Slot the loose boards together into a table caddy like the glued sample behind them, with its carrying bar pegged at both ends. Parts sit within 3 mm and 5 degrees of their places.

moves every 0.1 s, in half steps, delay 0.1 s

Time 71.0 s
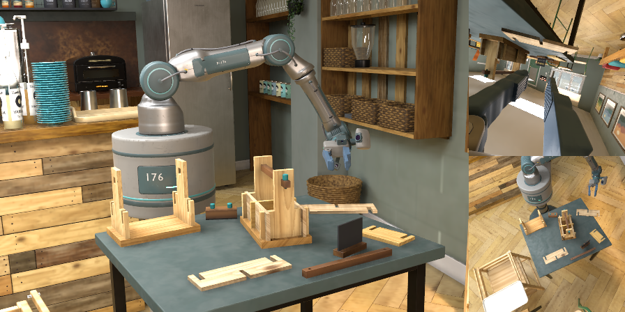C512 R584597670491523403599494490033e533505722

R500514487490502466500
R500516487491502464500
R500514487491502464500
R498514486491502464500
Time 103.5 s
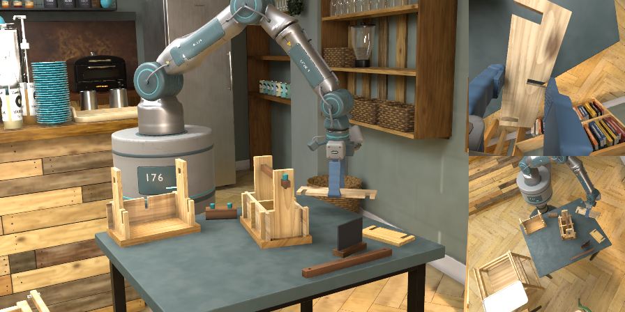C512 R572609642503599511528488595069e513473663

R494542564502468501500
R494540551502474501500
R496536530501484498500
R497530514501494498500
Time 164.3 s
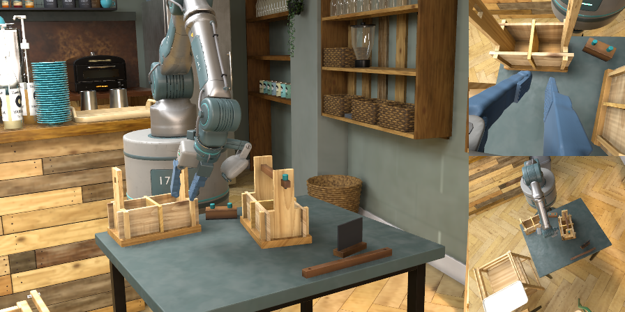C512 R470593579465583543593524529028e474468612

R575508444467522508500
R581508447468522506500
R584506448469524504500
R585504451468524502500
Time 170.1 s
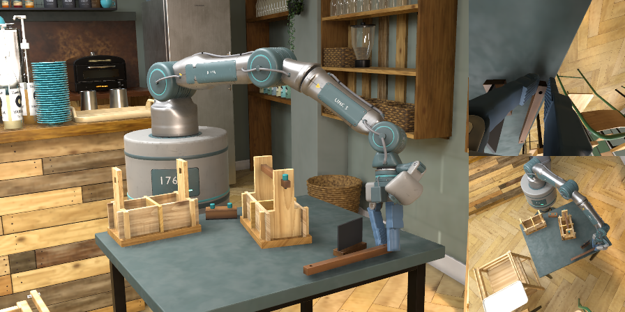C512 R586619547497595470551476418015e525515624

R498420504
R496416503
R496420503
R496440503
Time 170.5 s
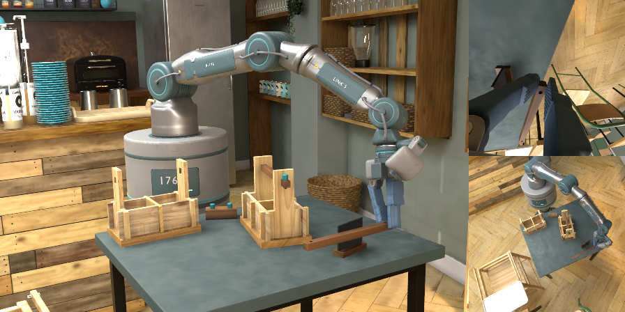C512 R586604547497595470551476418015e523504626

R496460503
R496480503
hold
hold
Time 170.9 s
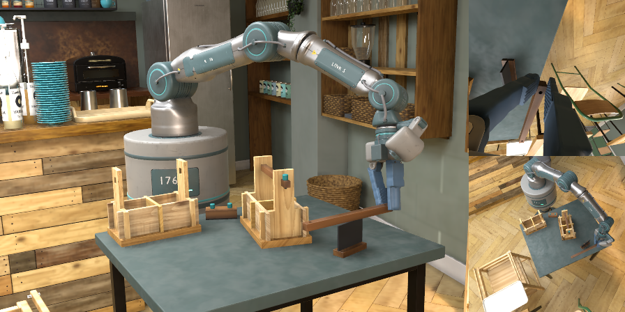C512 R586595547497595470551476417015e522498626

hold
B498497500
B494486500
B487472500
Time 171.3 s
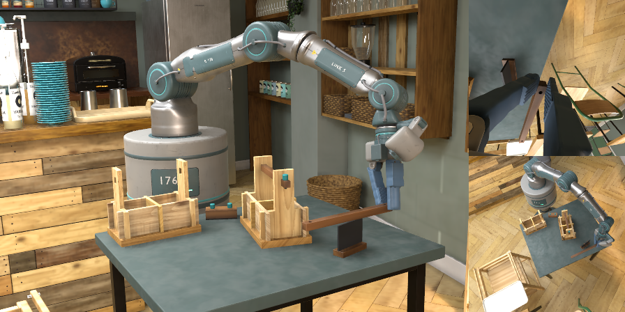C512 R586596548497595470551476417015e522498627

R491492504 B481459500
B477451500
B477449501
B478453501
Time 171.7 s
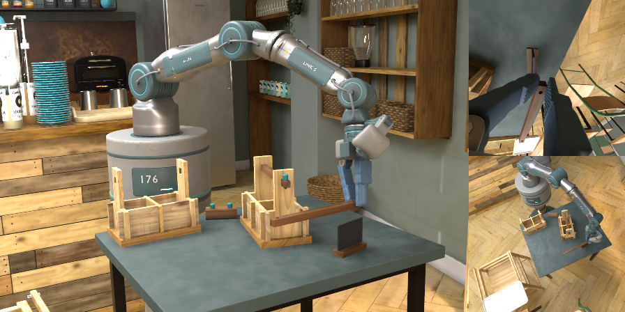C512 R567595555497595470551476417015e506497633

B482462500
B488475500
B495489500
hold
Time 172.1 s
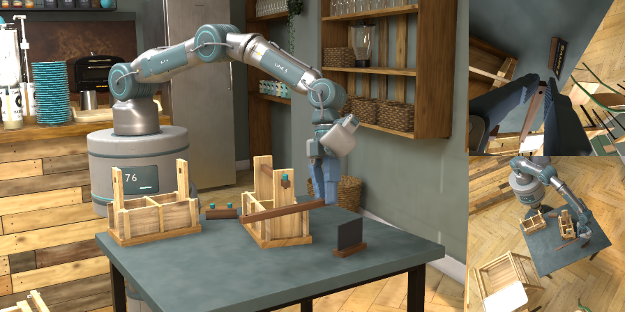C512 R553595561497595470551476418015e490499639

hold
hold
hold
hold
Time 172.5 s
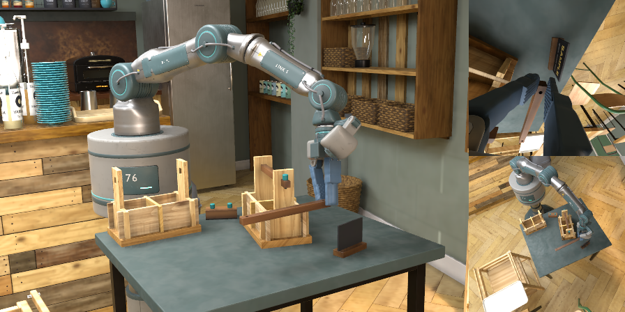C512 R553596560497595470551476418015e489499639

hold
R498494504
R497482505
R497464510
R497436519
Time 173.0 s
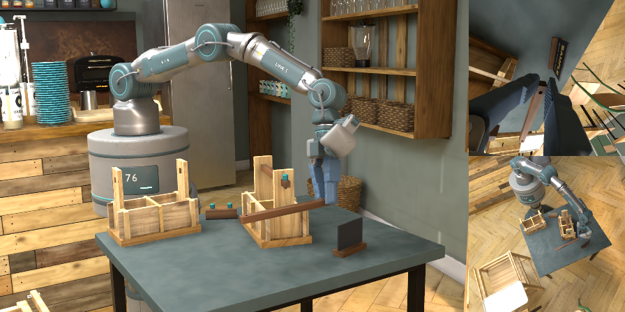C512 R553594561497595470551476418015e489497640

R497414528499502502500
R498402539
R496410552499502502500
R494426571497504501500
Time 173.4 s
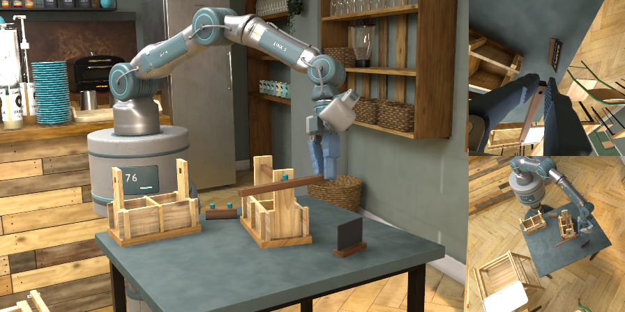C512 R553579566496595470551475417015e487485644

R490444587496504503500
R484464599
R477480603499502502500
R469490605
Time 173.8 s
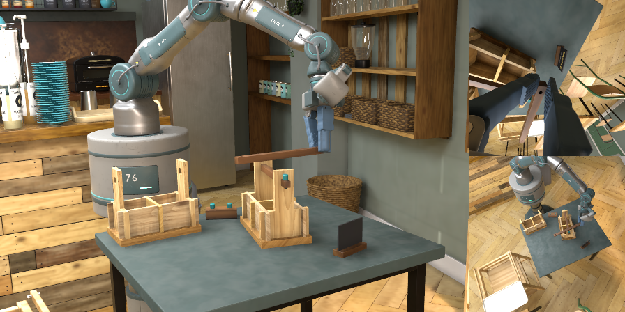C512 R552567582495594467549474417015e484468656

R463494605500502500500
R459496603
R454496600
R448498599
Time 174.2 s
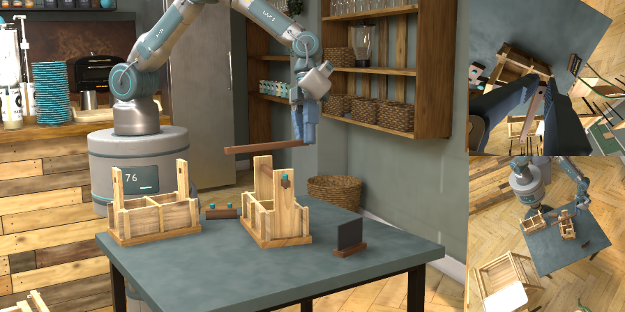C512 R545566604495594466548472417015e478455668

R444502597
R440510593503500499500
R438518587
R439532581504500500500
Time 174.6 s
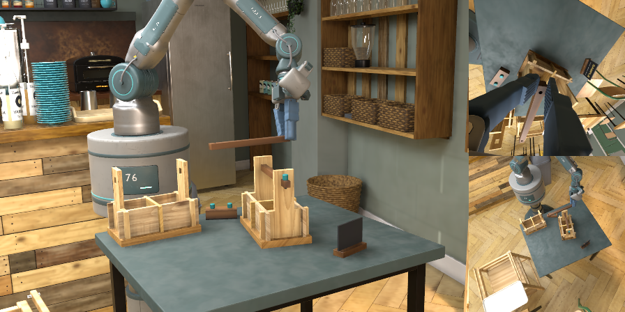C512 R534567624496594466548472417015e471445678

R443546572
R452558554
R463564537503500499500
R473552518
